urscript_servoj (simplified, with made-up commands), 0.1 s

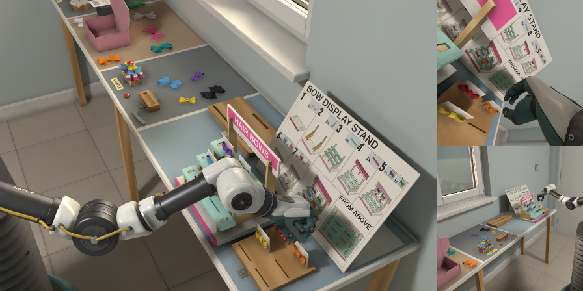R joints 61 34 59 16 -62 -15, 670 -597 874, 15 -33 -93, 97 -13 20, 13, tips 15 33 124, 24 60 126, 7 61 126, -10 40 66, -21 40 59. Torso joints 207. Base. Camera 111 -1070 1735, 44 62 -64, 82 -58 0
servoj([1.0657, 0.6015, 1.0214, 0.2865, -1.0871, -0.2701])
rq_move(221)
set_thumb([0.015, 0.033, 0.124])
set_index([0.024, 0.060, 0.126])
set_middle([0.007, 0.061, 0.126])
set_ring([-0.010, 0.040, 0.066])
set_little([-0.021, 0.040, 0.059])
set_torso([0.207])
set_base([0.000, 0.000, 0.0000])

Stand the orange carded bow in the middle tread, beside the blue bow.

servoj([1.0800, 0.5908, 0.9354, 0.2842, -1.0089, -0.2951])
set_ring([-0.010, 0.041, 0.065])
set_little([-0.022, 0.040, 0.058])
set_base([0.000, 0.000, 0.0001])
